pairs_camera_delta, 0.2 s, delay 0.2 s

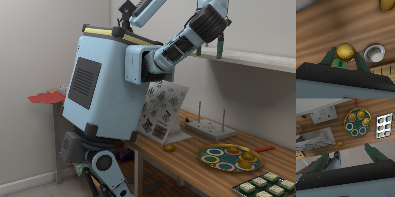R 256 -187 1361, -1 97 26, 56 22 -80, 110. L -67 -83 2195, -1 97 25, 4 25 -97, 58. Base. Camera 603, 2 -97 -25

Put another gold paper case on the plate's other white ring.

R: position x=+0 y=+0 z=+0 | L: position x=+17 y=-47 z=-108 rotation rx=+0.1 ry=+1.7 rz=+0.6 grip=-2 | base forward=+0 left=+0 turn_left=+0.0
